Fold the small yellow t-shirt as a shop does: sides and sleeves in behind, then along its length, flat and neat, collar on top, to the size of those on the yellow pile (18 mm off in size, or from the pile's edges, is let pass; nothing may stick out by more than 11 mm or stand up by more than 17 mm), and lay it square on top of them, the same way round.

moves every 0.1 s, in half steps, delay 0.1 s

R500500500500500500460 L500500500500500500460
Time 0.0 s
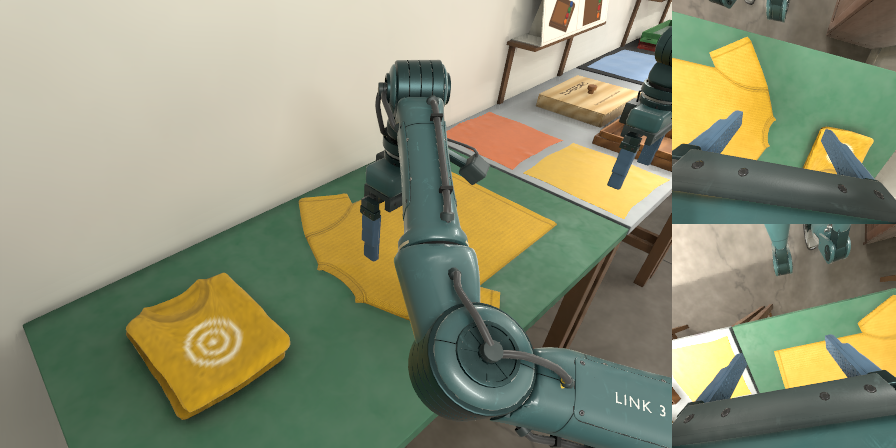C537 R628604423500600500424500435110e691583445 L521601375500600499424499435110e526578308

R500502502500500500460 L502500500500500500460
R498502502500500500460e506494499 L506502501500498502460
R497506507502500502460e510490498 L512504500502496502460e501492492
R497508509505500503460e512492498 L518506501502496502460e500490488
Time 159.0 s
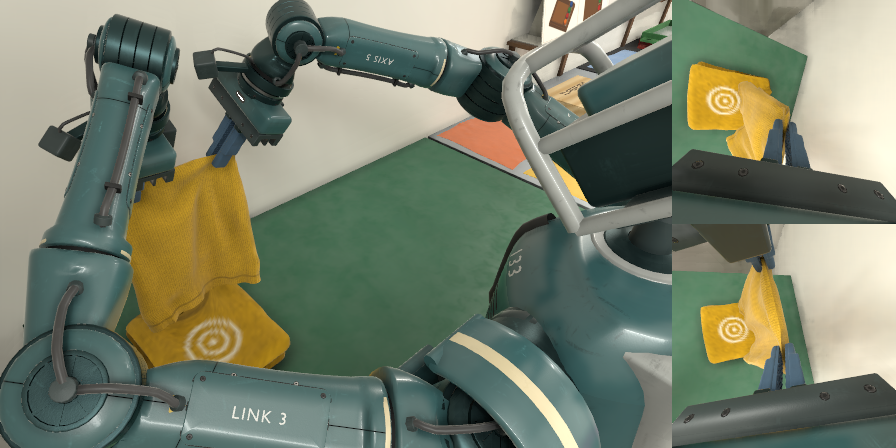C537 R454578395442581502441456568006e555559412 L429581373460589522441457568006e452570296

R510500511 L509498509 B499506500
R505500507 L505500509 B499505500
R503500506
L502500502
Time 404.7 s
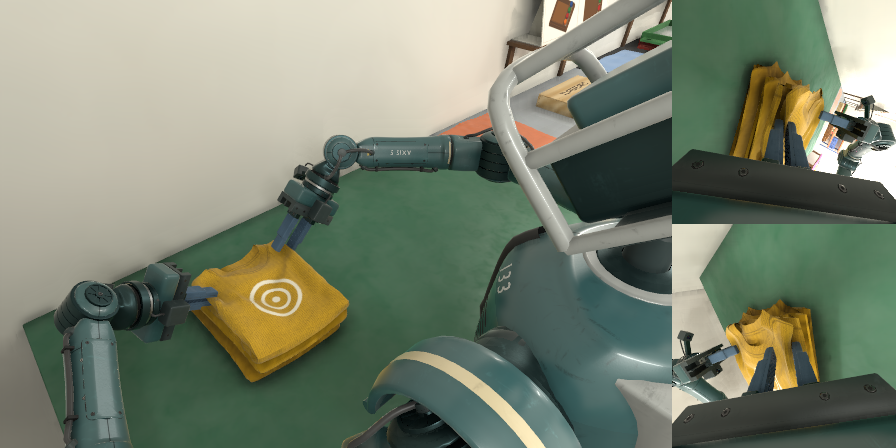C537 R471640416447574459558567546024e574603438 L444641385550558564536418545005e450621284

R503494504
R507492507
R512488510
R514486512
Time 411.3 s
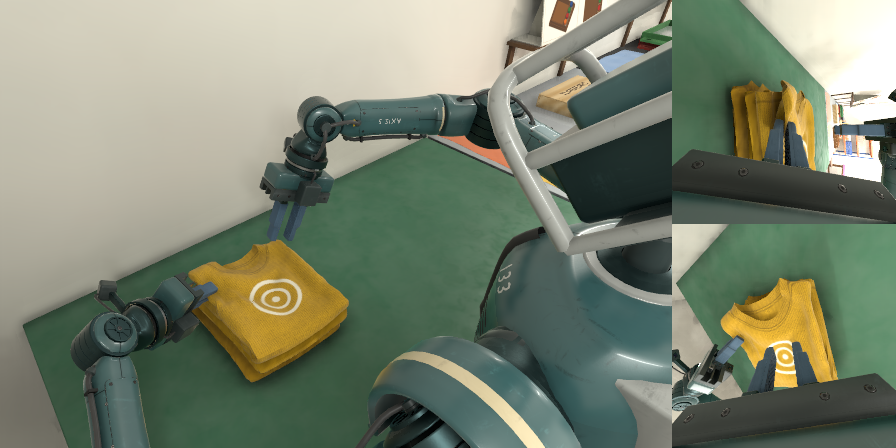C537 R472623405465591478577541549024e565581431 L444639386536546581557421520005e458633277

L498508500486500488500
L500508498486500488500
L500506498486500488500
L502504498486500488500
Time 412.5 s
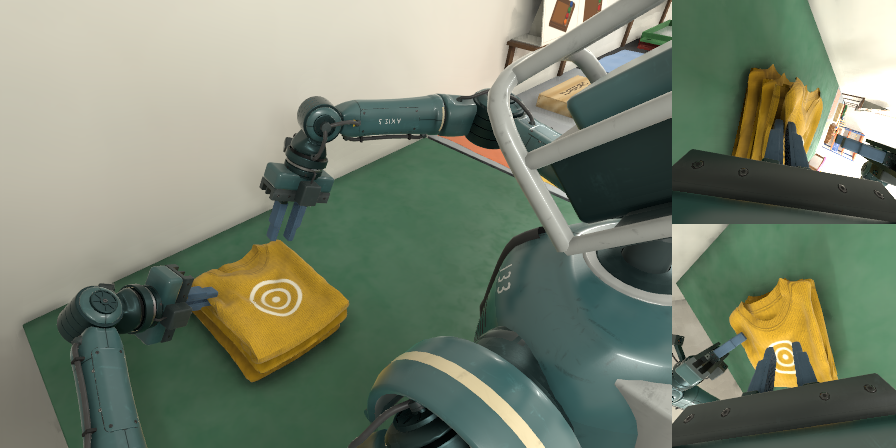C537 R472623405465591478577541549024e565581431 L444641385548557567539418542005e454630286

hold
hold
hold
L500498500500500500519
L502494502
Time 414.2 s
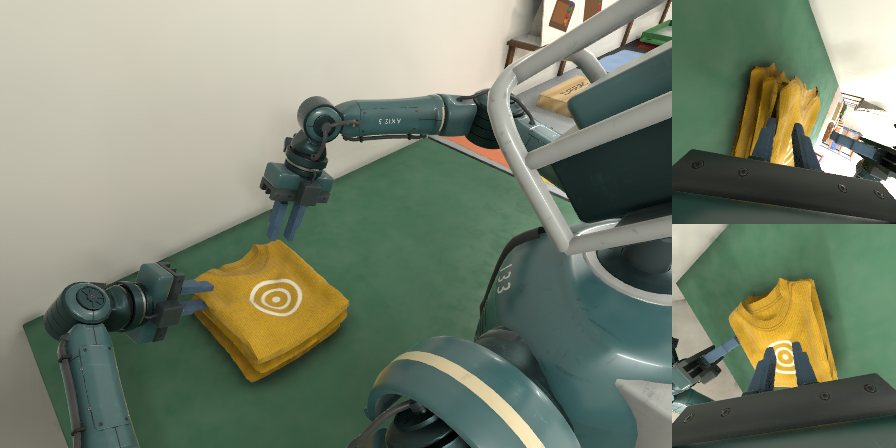C537 R472623405465591478577541549024e565581431 L441638382548557566537418543024e453628284

L482488474496502503500
L486488472490502504500
L490486473489502506500
L494484477487502508500
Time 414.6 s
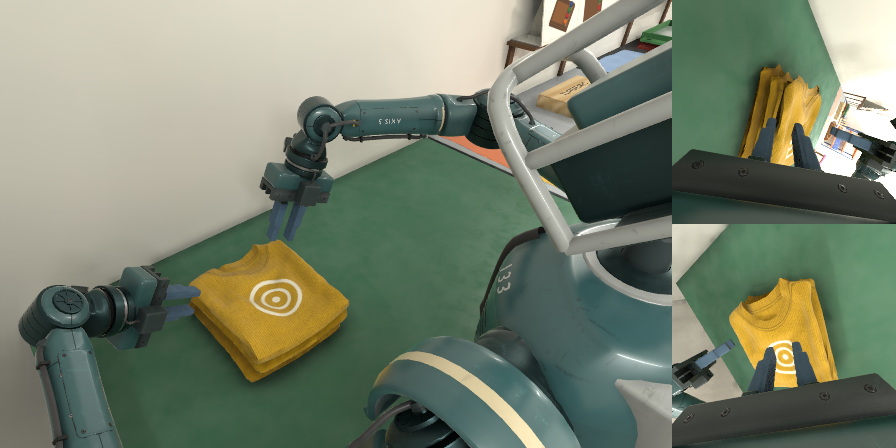C537 R472623405465591478577541549024e565581431 L438635377548561563539421546024e452624282

L503482479487502508500
L509480482487502506500
L514480486487502508500
L518480487485504508500
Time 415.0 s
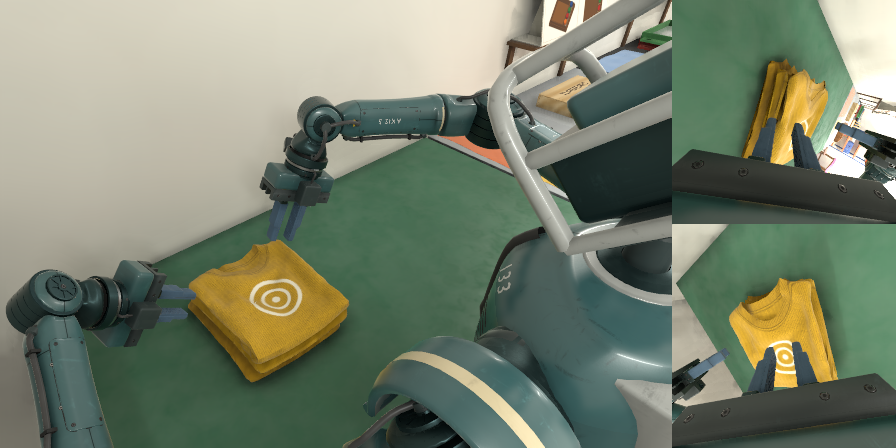C537 R472623405465591478577541549024e565581431 L439632372545569557544428553024e450620281

L523480490485504508500
L523478494487502508500
L522480497489502508500
L522482499491502507500
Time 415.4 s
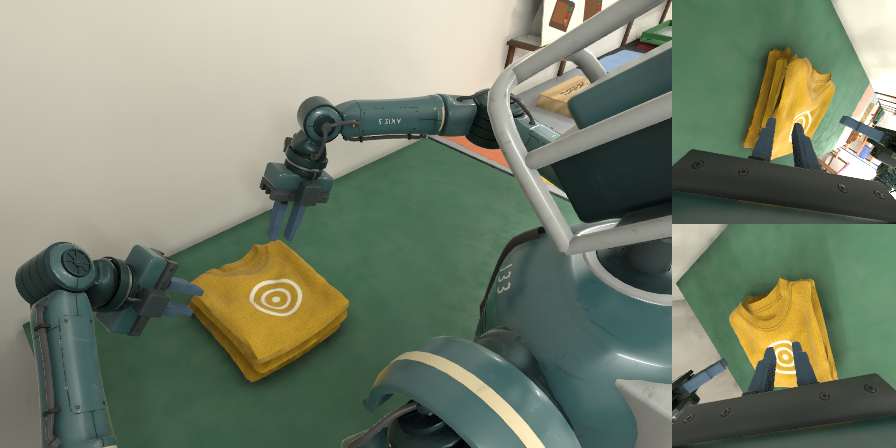C537 R472623405465591478577541549024e565581431 L444627371541577548550436559024e449617283

L522482501491502507500
L522482501491502507500
L520484501491502507500
L520486501491502507500
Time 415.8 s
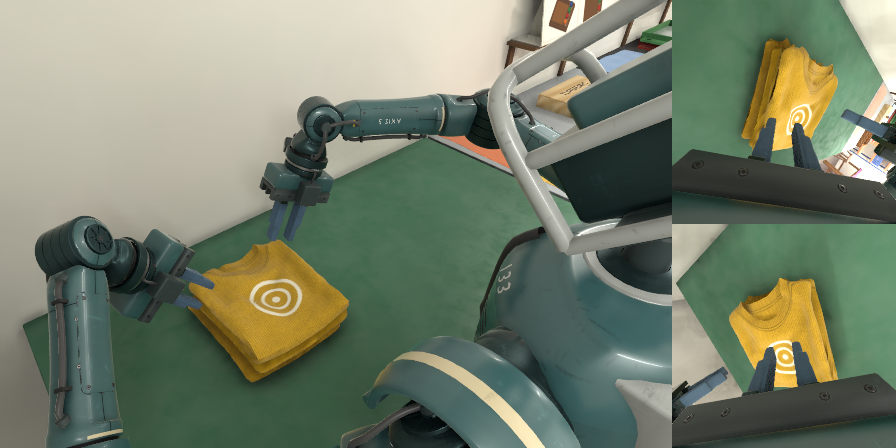C537 R472623405465591478577541549024e564581431 L448623371537582543554443562024e448615286

L519486503493502507500
L517488503493502507500
L515490504495502505500
L512490502494500503500
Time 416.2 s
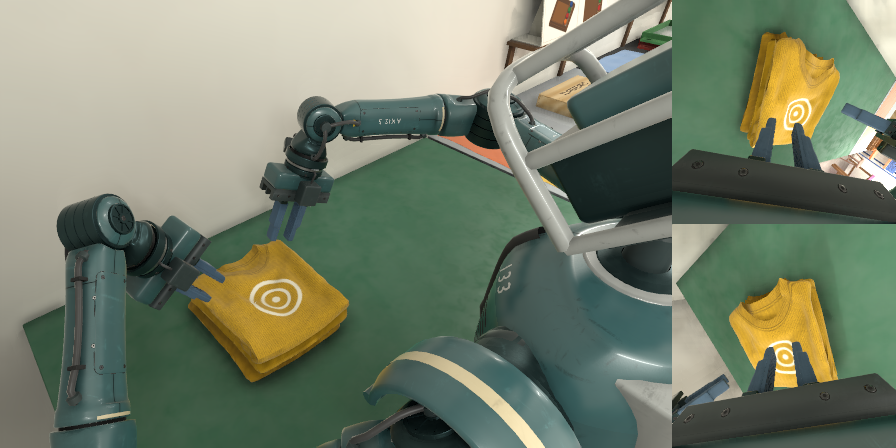C537 R472623405465591478577541549024e564581431 L452621371533586538558450564024e447613289

L510492502496500503500
L508494501496502503500e497488505
L504496501e496484501
Le497488496
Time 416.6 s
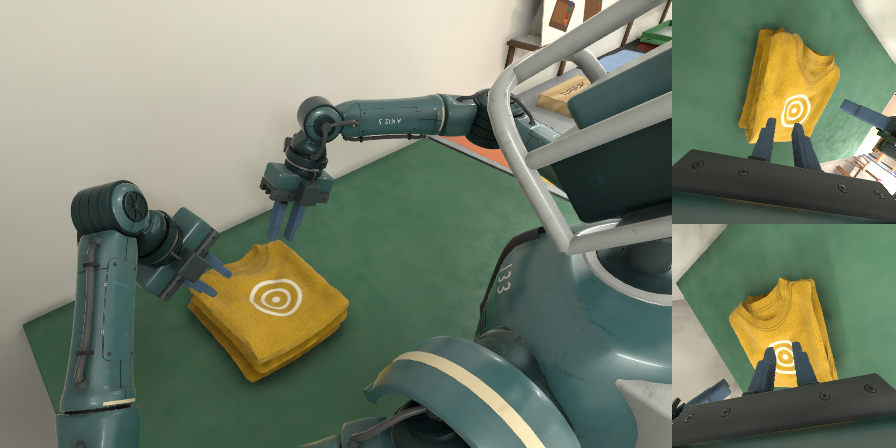C537 R472623405465591478577541549024e564581431 L454619372532588535559453565024e446611290

L502500500
L502500500
hold
hold
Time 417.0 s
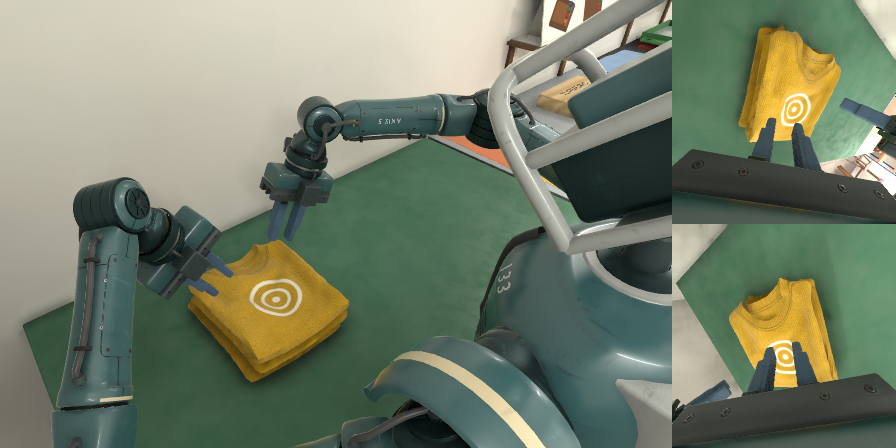C537 R472623405465591478577541549024e565581431 L454619372532588535559453565024e446611290

L497500496
L497498492
L496498484
L494498477502500500500
L493498471
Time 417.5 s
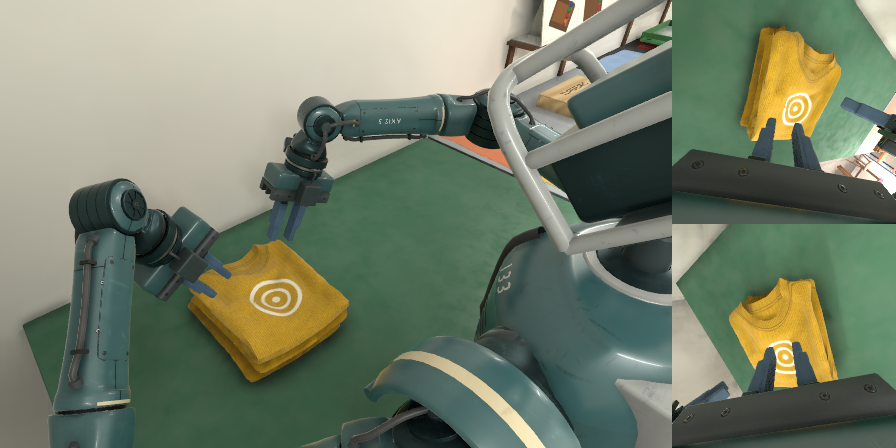C537 R472623405465591478577541549024e565581431 L454618369532588535559453565024e446610287

L491498467502500500500
L491498465
L491498465502498498500
L491496469
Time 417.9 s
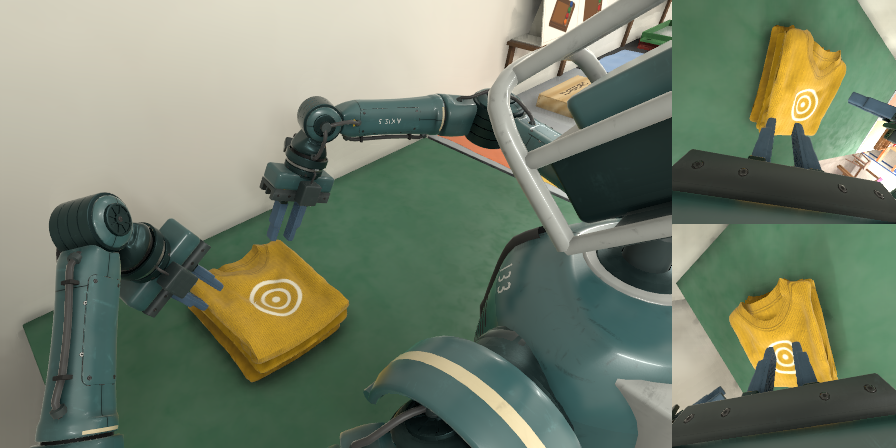C537 R472623405465591478577541549024e565581431 L452618362532587536559451565024e447609279

L494498475
L495498483
L496500488
L497500494502500500500
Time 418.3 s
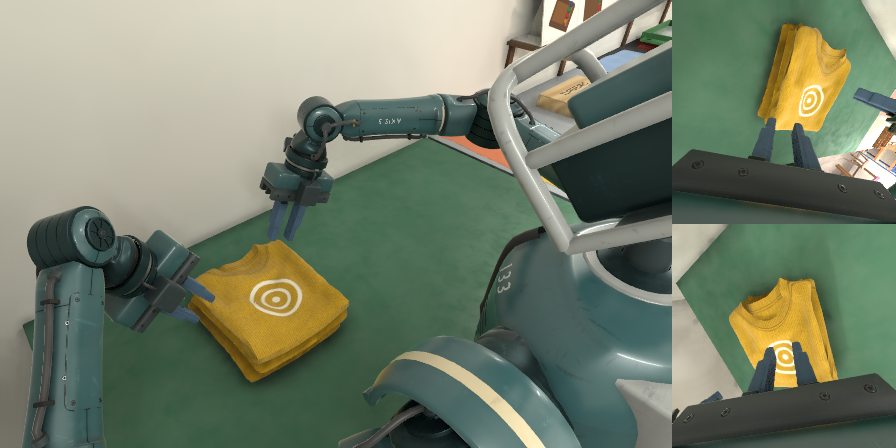C537 R472623405465591478577541549024e565581431 L450617357533587537558451565024e448608275

L500500498
hold
hold
L500502502498500500494
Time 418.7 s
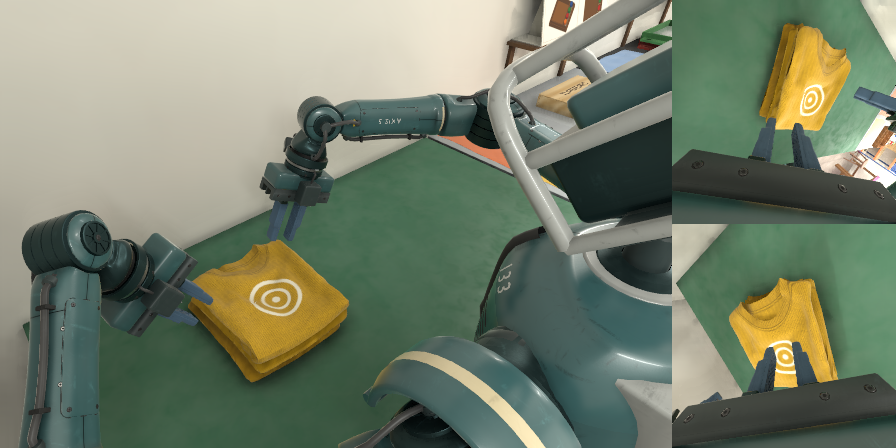C537 R472623405465591478577541549024e565581431 L450618357533587538558450564024e448608274

L503504506
L505506509496500503500
L506510513495500505494
L509516517495500505500
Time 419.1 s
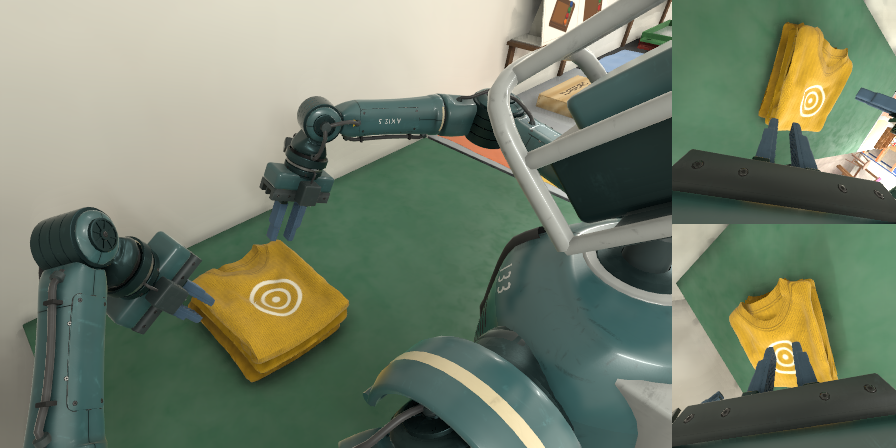C537 R472623405465591478577541549024e565581431 L451619359531588535559453566012e448609276

L511520521493502505496
L512520522491502507500
L512522524491500507500
L512526526491500507500
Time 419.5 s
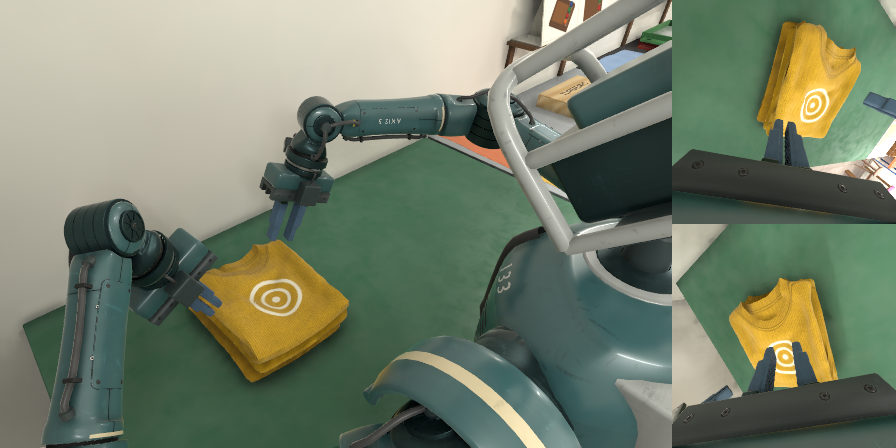C537 R472623405465591478577541549024e564581431 L454623363527591530561460568005e447611283

L512528524491500507500
L510528523491500507500
L509528521491500509500e496492525
L507526519491500509500e495484519
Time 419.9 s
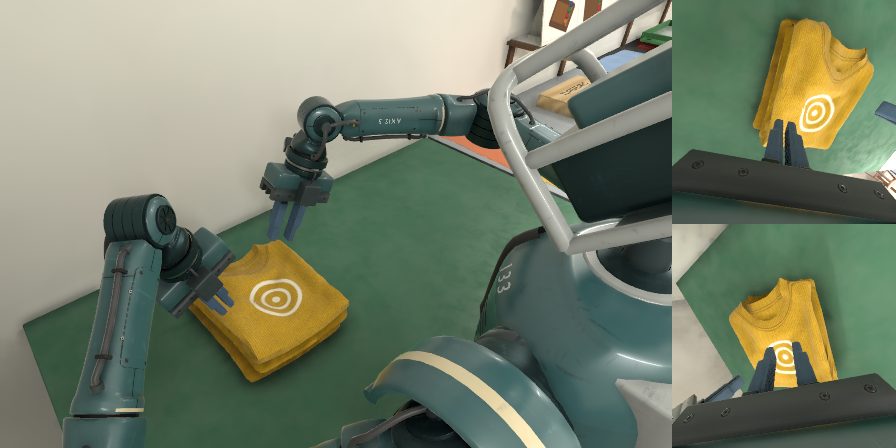C537 R472623405465591478577541549024e564581431 L456629368522595523564468570005e446611289

L506524515491500507500e497492517
L504522514495500505500
L504518510495500505500
L503512508
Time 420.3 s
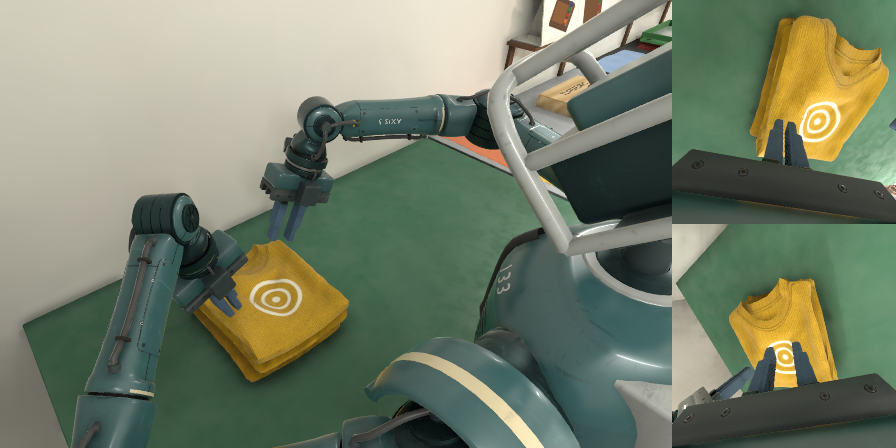C537 R472623405465591478577541549024e565581431 L457634371517597518565475572005e446611292

L503506506498500502500
L500504502
hold
hold
L500502498
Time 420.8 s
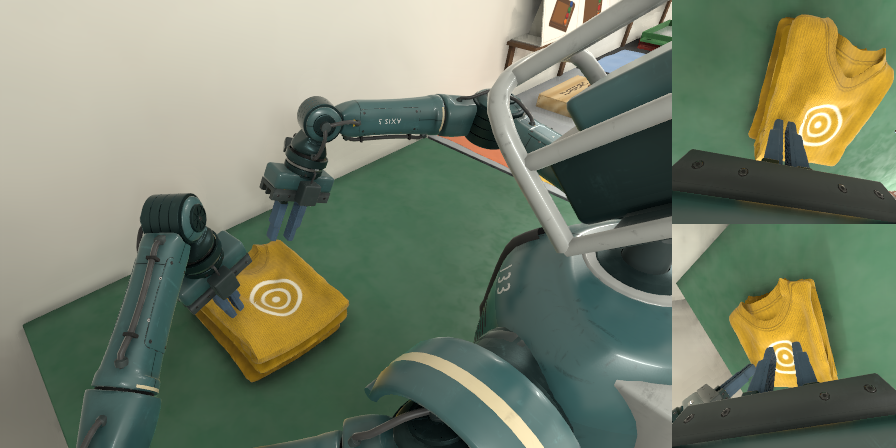C537 R472623405465591478577541549024e565581431 L457635372516597518565476572005e446611293

L500506498
L500508498
L500508498
L498510498500498500500
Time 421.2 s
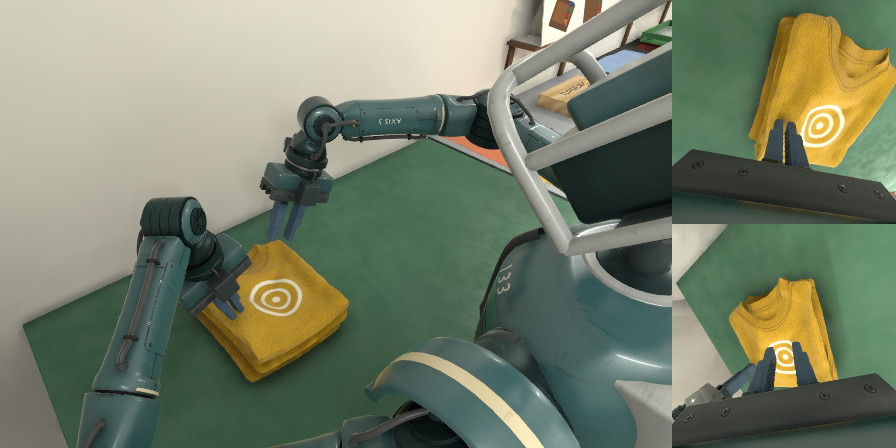C537 R472623405465591478577541549024e565581431 L457636371516597518565476572005e446612292

L498510500
L500510500
L500508500
L498508498
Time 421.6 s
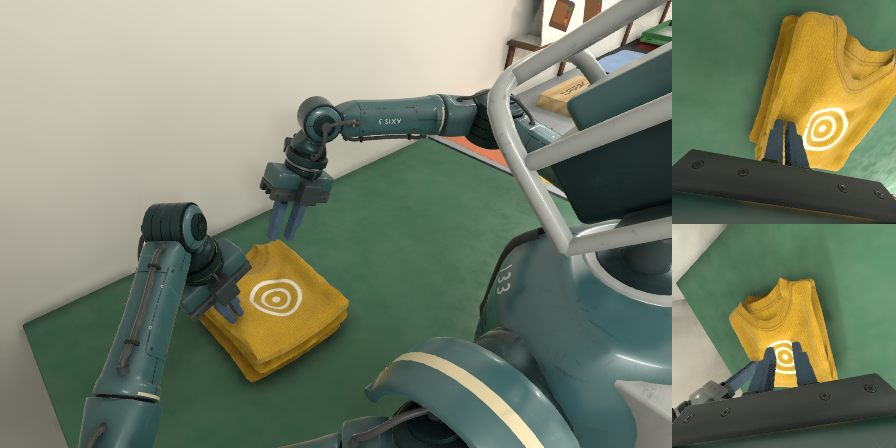C537 R472623405465591478577541549024e565581431 L457638371516597518565476572005e446612292

L498508498
L498510498
L500510498
L500508498500500500497
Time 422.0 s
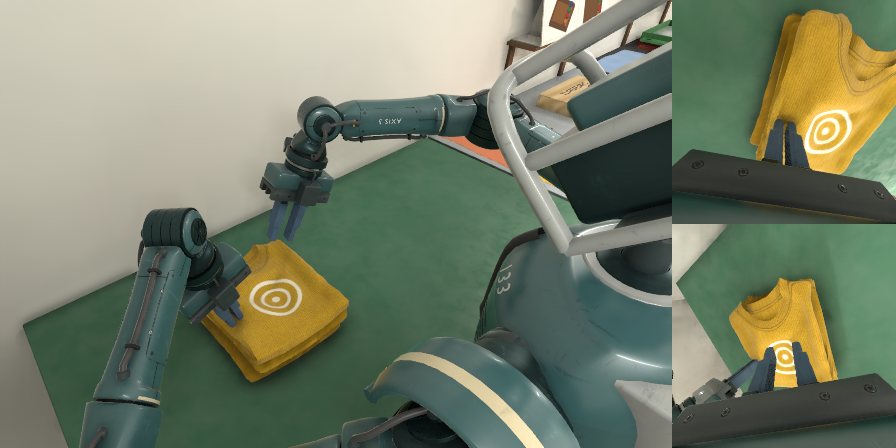C537 R472623405465591478577541549024e565581431 L456640371516597518565476572005e447613291

L498508498
L498508500500500500505
L498510500500500500507
L498508500
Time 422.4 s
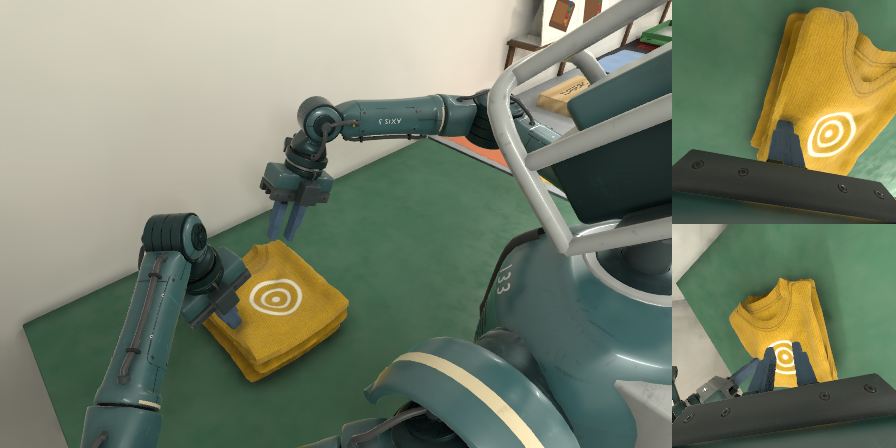C537 R472623405465591478577541549024e565581431 L456642371516597518565476572004e447614290

L498508498
L500510498
L500510498
L500508498
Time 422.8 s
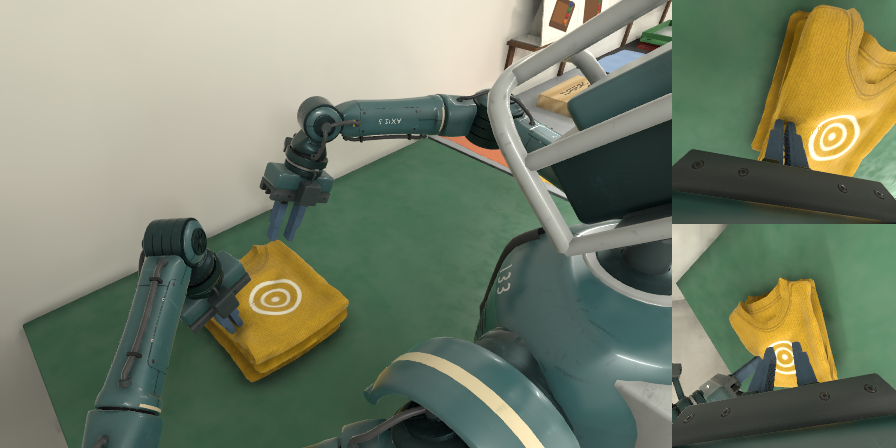C537 R472623405465591478577541549024e565581431 L456644371516597518565476572004e447614289

hold
L500502500
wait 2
L500498500
L500494500
L500486500
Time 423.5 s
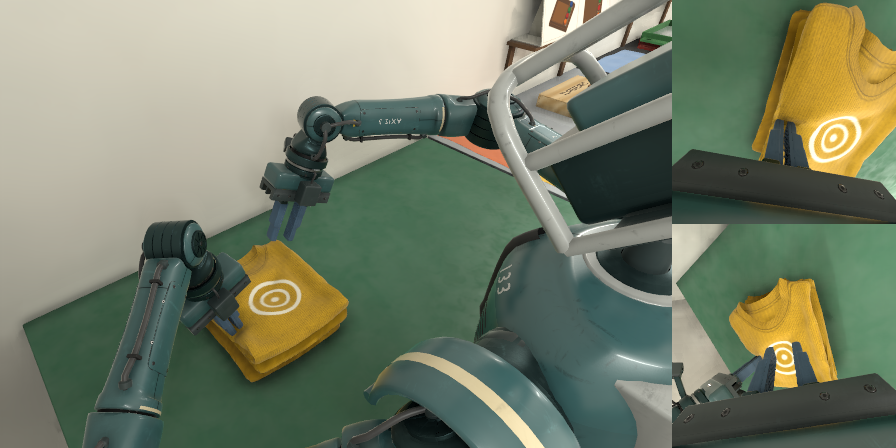C537 R472623405465591478577541549024e565581431 L456644370516597518565476572004e447614289

L500478500
L500470500
L498466500
L500462498504502497500
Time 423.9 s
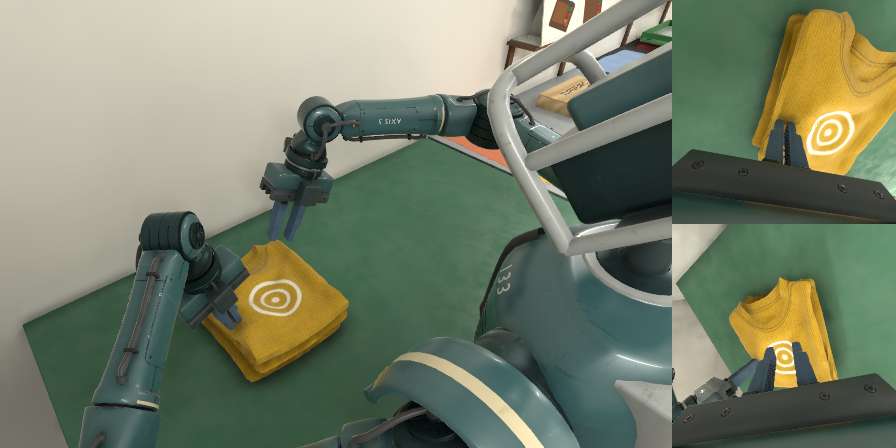C537 R472623405465591478577541549024e565581431 L456639370516597518565476572004e446612291

L502460498505502495500
L502460498507500495500
L502462498509500493500
L504464497511500490500
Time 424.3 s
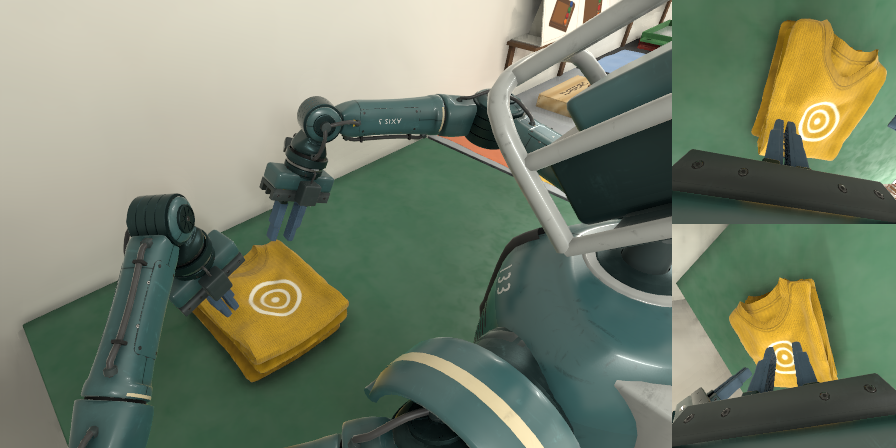C537 R472623405465591478577541549024e565581431 L456630370519596522564471571004e446610290

L503468495511500490500
L503472495511500490500
L503476495509500493500
L503478495507500493500
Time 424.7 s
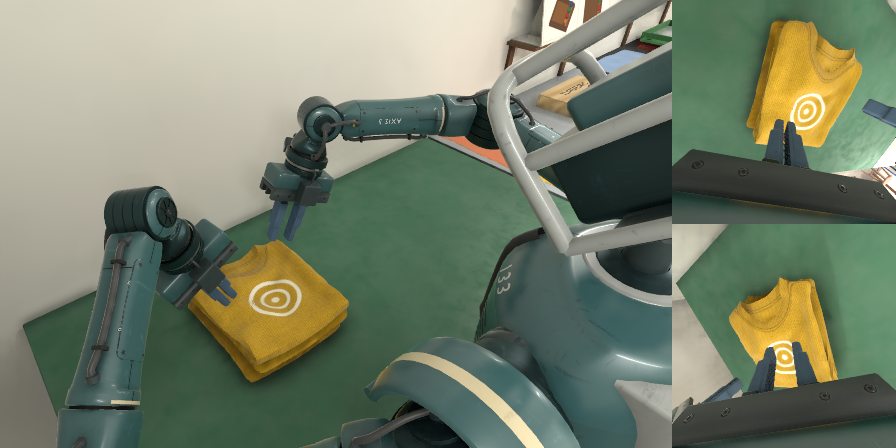C537 R472623405465591478577541549024e565581431 L457624369526592529562461568004e446609287

L503482495507500493500
L503484495507500493500
L503488495505500495500
L502492498
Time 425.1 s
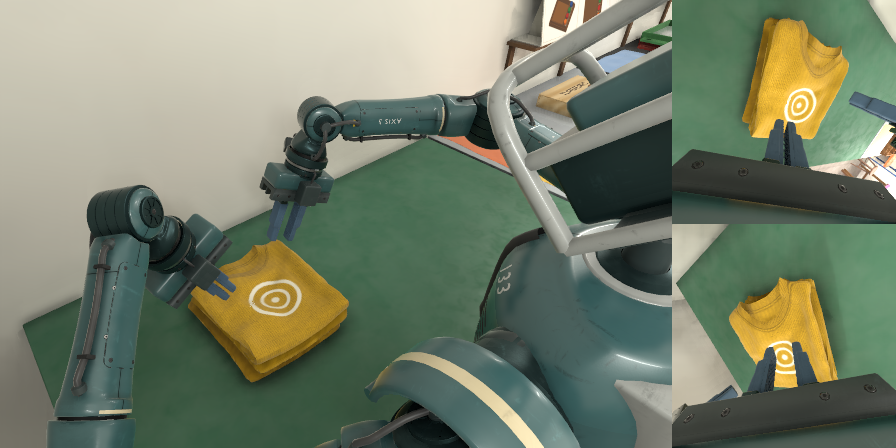C537 R472623405465591478577541549024e565581431 L457620368530589534560455566004e446609285

L500496500502500498500
L500498500
hold
hold
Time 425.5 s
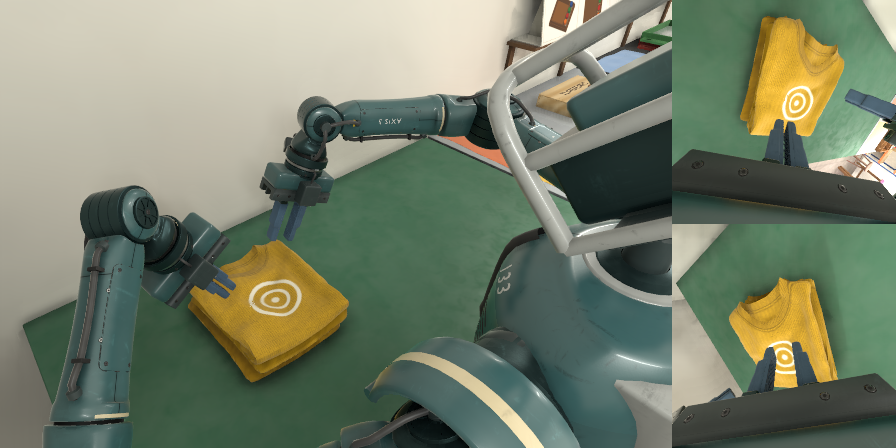C537 R472623405465591478577541549024e565581431 L457619368532588535559453566004e446609285

L498500498
L495500495
L488500488
L483500482
L479500479
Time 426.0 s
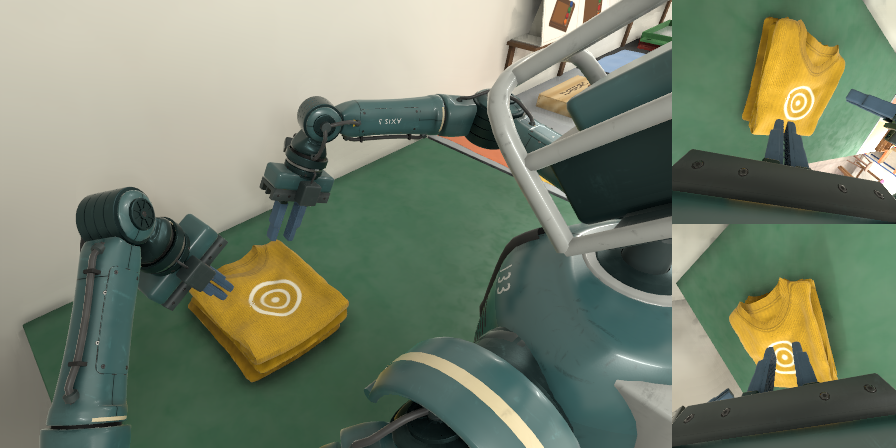C537 R472623405465591478577541549024e565581431 L456619366532588535559453566004e447608282

L476500475
L476500475
L476498475e504488473
L479498479
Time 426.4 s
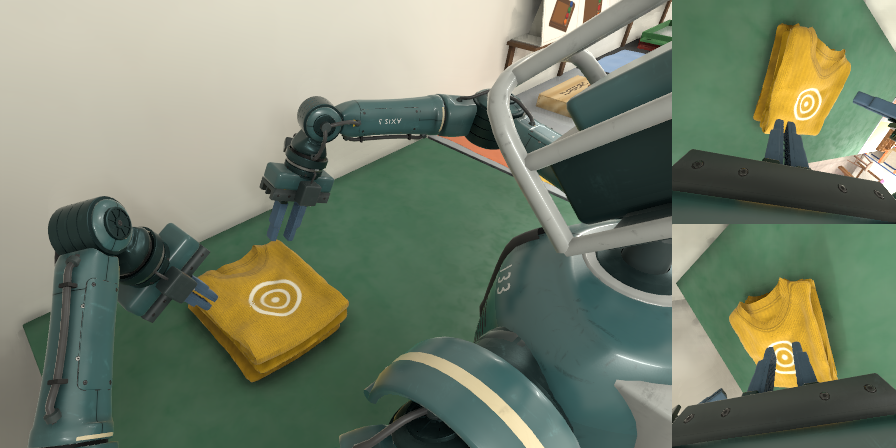C537 R472623405465591478577541549024e564581431 L451619361532588535559453566004e447607277

L481500481
L486502486
L491500491
hold
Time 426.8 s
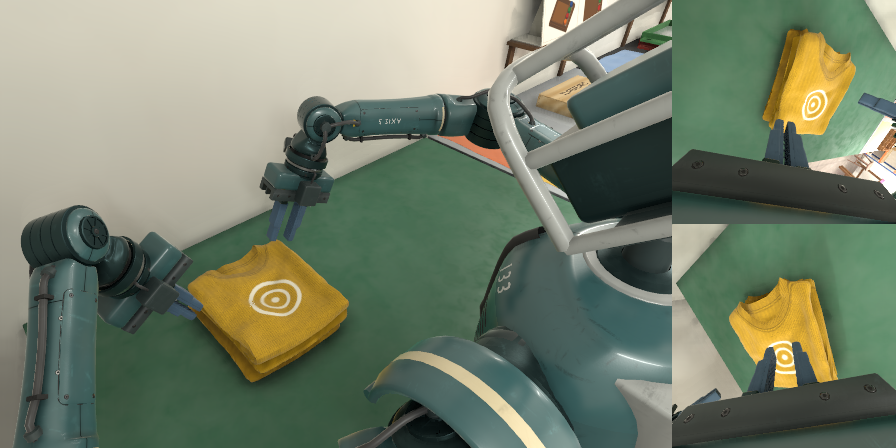C537 R472623405465591478577541549024e565581431 L447619358532588535559453566004e448606275

hold
L500500500
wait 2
L502502502500500502500
L506504501
L512506502498500502500
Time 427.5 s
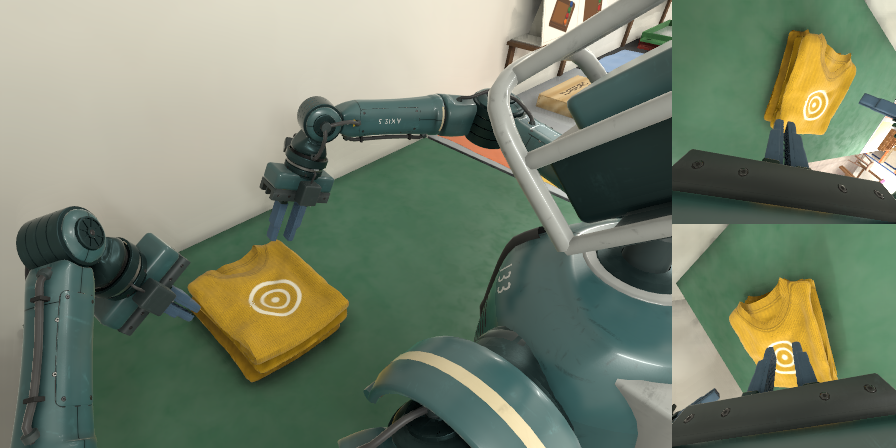C537 R472623405465591478577541549024e565581431 L447619358531588535559453566004e448606274

L517508503496500503500
L521512505495500505500
L527516506493500505500
L531518507493500505500
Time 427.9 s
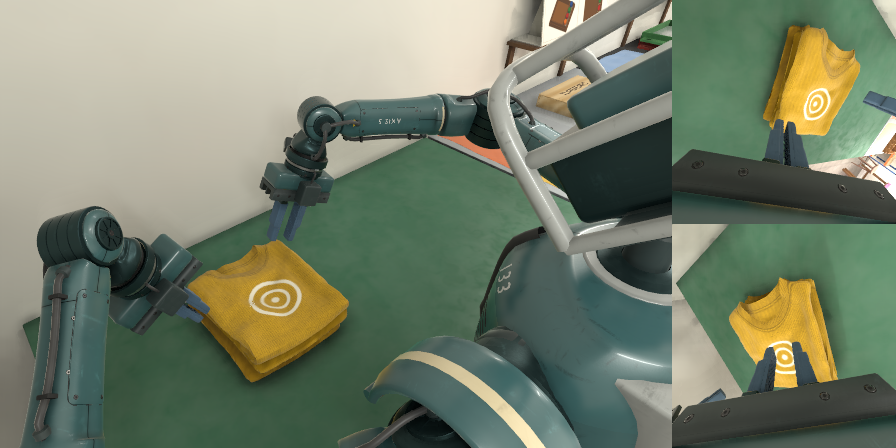C537 R472623405465591478577541549024e565581431 L451621358528590532561457567004e448607275

L532520509493500507500
L532522509491500507500
L531524507491500507500
L530526508493500507500
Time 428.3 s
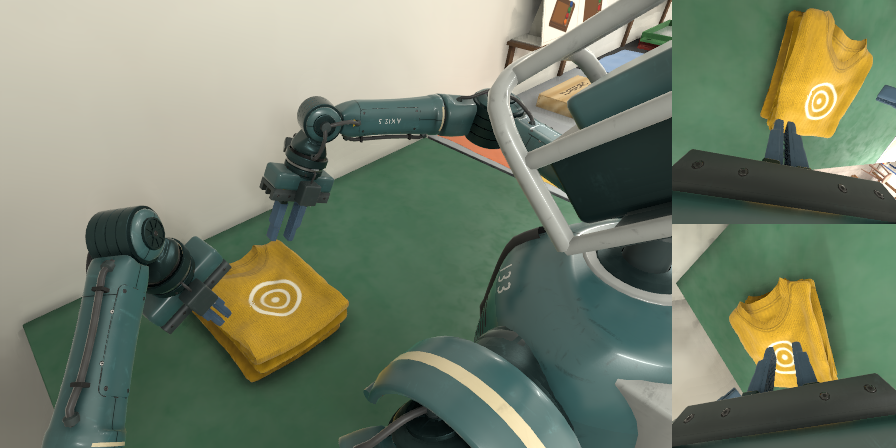C537 R472623405465591478577541549024e565581431 L458626360524593527563464569004e447608279

L526528508493500507500
L521526507493500507500
L519524505493500505500
L515522504493500505500
